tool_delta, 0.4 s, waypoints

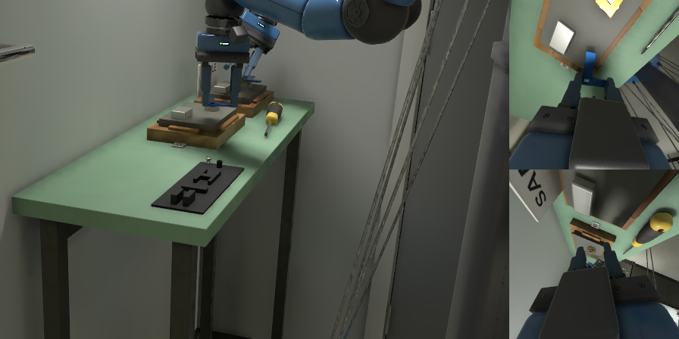R -20 270 1496, -36 77 -54, 89 46 6, 35. L -47 286 1251, 0 100 -1, 99 0 17, 44. Base. Camera 376, 2 32 95, 100 -6 0

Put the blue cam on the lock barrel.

R486494526498479530500 L587509502500501541492 B500500500
